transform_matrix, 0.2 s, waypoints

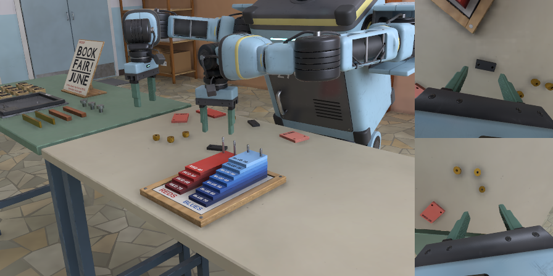R 439 -360 129, -1 0 -100, 97 25 -1, 66. L 377 -117 64, 0 0 -100, 34 -94 0, 69. Base. Camera 1211 630 434, -68 -65 -33, -68 74 -5
right matrix: -0.247 0.969 -0.008 0.439 0.969 0.247 -0.004 -0.360 -0.002 -0.008 -1.000 0.129; gripper: 0.066
left matrix: 0.942 0.335 -0.003 0.377 0.335 -0.942 0.002 -0.117 -0.002 -0.003 -1.000 0.064; gripper: 0.069
base: 0.000 0.000 0.000

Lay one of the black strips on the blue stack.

right matrix: -0.244 0.970 -0.010 0.440 0.970 0.244 -0.007 -0.362 -0.004 -0.011 -1.000 0.129
left matrix: 0.942 0.335 0.000 0.378 0.335 -0.942 -0.005 -0.124 -0.002 0.005 -1.000 0.042
